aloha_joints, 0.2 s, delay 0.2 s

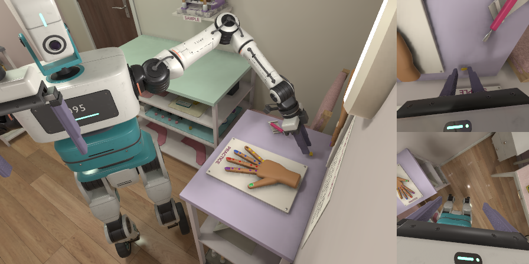R joints 151 9 -114 75 -30 98 -122, 372 -25 422, 0 0 -100, 0 -100 0, 128. L joints 55 115 -88 99 78 -34 -137, 286 721 40, 35 35 -87, -70 71 1, 32. Torso joints 379. Base. Camera 751 183 739, -70 18 -69, 32 94 -9
[0.952, 2.007, -1.532, 1.734, 1.353, -0.588, -2.397, 0.25, 2.635, 0.152, -1.983, 1.318, -0.527, 1.716, -2.130, 1.00, 0.379, 0.000, 0.000, 0.000]

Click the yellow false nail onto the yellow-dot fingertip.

[0.952, 1.982, -1.557, 1.695, 1.300, -0.533, -2.343, 0.25, 2.635, 0.151, -1.983, 1.317, -0.527, 1.716, -2.130, 1.00, 0.379, 0.000, 0.000, 0.000]
